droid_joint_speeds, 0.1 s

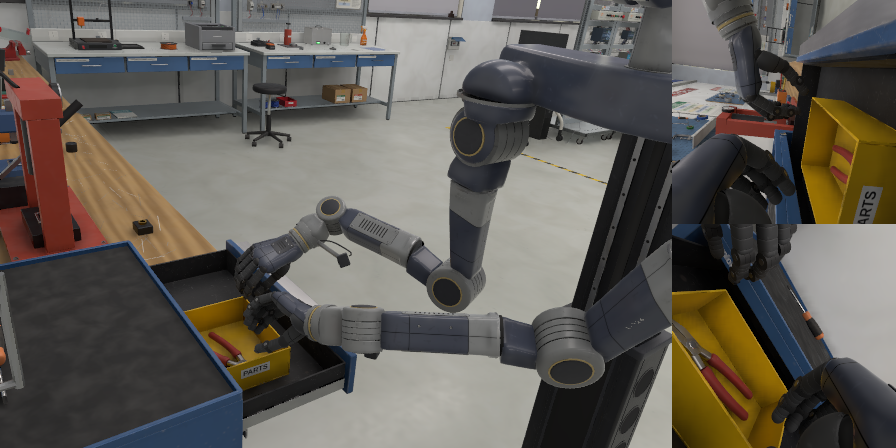R joints 88 6 -18 90 56 -71 -94, 357 -524 101, 37 -29 -88, 93 21 31, 20, tips 15 29 124, 21 64 126, 4 64 125, -12 64 121, -28 67 109. L joints -66 38 28 47 46 -30 -117, 432 -352 120, 60 -45 -66, 35 89 -30, 27, tips 15 -26 125, 21 -68 126, 4 -68 125, -12 -68 122, -28 -71 109. Torso joints 737. Camera 837 382 729, -55 -73 -41, -82 57 8

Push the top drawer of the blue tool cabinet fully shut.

[0.05, -0.07, 0.13, 0.32, -0.06, 0.16, 0.36, 0.89, 0.000, 0.010, 0.000, 0.000, -0.010, 0.000, 0.000, -0.010, 0.000, 0.000, -0.010, 0.000, 0.000, -0.010, 0.000, -0.25, -0.39, 0.26, 1.11, -0.35, -0.29, 1.24, 0.39, 0.000, 0.000, 0.000, 0.000, 0.000, 0.000, 0.000, -0.045, -0.010, 0.000, 0.000, 0.000, 0.013, -0.007, 0.002, -0.001]
